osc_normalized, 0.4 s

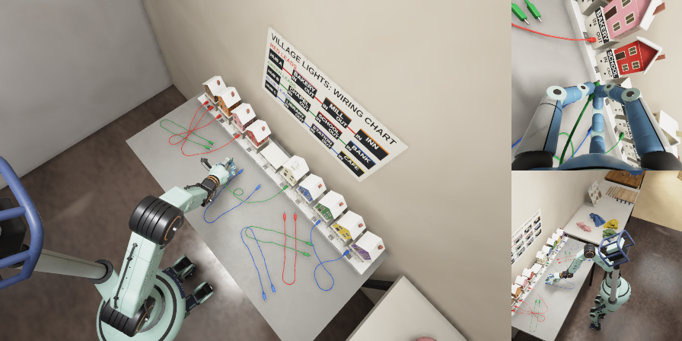R 582 241 136, 81 31 -50, 54 -72 43, 3, tips 0 -12 145, 3 2 141, -10 9 145. Base. Camera 322 -143 1247, 27 23 -93, 74 -67 5

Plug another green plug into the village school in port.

[0.343, 0.191, -0.244, 0.019, -0.081, -0.411, 0.91, 0.000, 0.000, 0.000, 0.000, 0.000, 0.000, -0.005, -0.006, -0.001, 0.000, 0.000, 0.000]
